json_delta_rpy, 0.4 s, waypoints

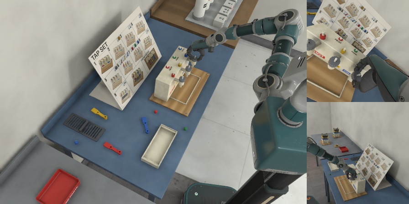R 289 -629 980, 0 1 -100, 94 -34 0, 27, tips 14 24 124, 24 63 125, 7 69 125, -10 41 56, -22 42 51. Base. Camera 468 510 2042, 1 -60 -80, -99 -11 7

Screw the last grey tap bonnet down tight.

{"arm": {"position": {"x": -3.1, "y": -2.3, "z": -1.5}, "rotation": {"roll": -0.4, "pitch": 0.1, "yaw": 18.0}, "grip": 0.41, "thumb": {"thumb_x": 0.6, "thumb_y": -4.4, "thumb_z": 0.0}, "index": {"index_x": -1.2, "index_y": 10.7, "index_z": 0.1}, "middle": {"middle_x": -1.1, "middle_y": 5.3, "middle_z": -0.1}, "ring": {"ring_x": 0.0, "ring_y": -1.1, "ring_z": 3.4}, "little": {"little_x": -0.1, "little_y": -2.3, "little_z": 5.2}}, "base": {"forward": 0.0, "left": -0.1, "turn_left": 0.0}}
